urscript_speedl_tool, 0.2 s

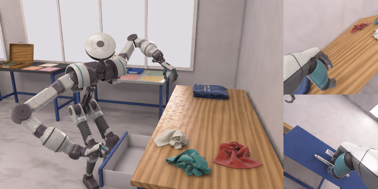R -218 907 1398, 84 50 -22, 48 -87 -13, 0, tips 21 51 151, 26 65 153, 6 61 153. L 253 533 2048, 8 100 -4, -89 9 45, 41, tips 21 -27 153, 30 -88 155, 6 -89 154. Base. Camera 1587, 0 31 95, 100 0 0

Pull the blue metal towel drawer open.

speedl(in_tool([0.001, -0.012, -0.021, 0.00, -0.01, 0.01]), a=5) # right
rq_move(255) # right
set_thumb([0.000, 0.000, 0.000]) # right
set_index([0.000, 0.000, 0.000]) # right
set_middle([0.000, 0.000, 0.000]) # right
speedl(in_tool([0.000, 0.000, 0.000, 0.00, 0.00, 0.00]), a=5) # left
rq_move(166) # left
set_thumb([0.000, 0.000, 0.000]) # left
set_index([0.000, 0.000, 0.000]) # left
set_middle([0.000, 0.000, 0.000]) # left
set_base([0.000, 0.000, 0.00])
